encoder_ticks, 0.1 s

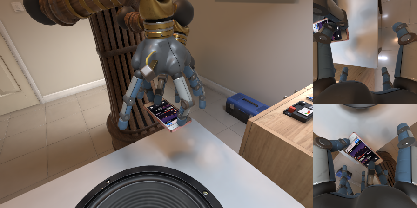R joints 28 61 -66 68 54 -99 -152, 827 -219 196, 0 0 -100, -100 -5 0, 114, tips 0 -70 178, 119 0 176, 1 63 178, -116 0 177. L joints -71 46 76 90 -17 -84 30, 734 -144 140, 33 -42 -85, -79 -62 0, 195, tips 0 110 179, 110 0 179, 0 -110 179, -110 0 179. Torso joints 414. Camera 1152 -404 460, -74 37 -56, 50 86 -8
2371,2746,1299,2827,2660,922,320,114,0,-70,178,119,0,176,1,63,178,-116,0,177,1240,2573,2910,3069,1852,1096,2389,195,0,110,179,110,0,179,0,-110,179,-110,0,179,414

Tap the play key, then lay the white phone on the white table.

2371,2746,1299,2827,2660,922,320,99,0,-41,172,119,0,176,0,20,164,-116,0,177,1239,2568,2913,3063,1858,1106,2390,195,0,110,179,110,0,179,0,-110,179,-110,0,179,414
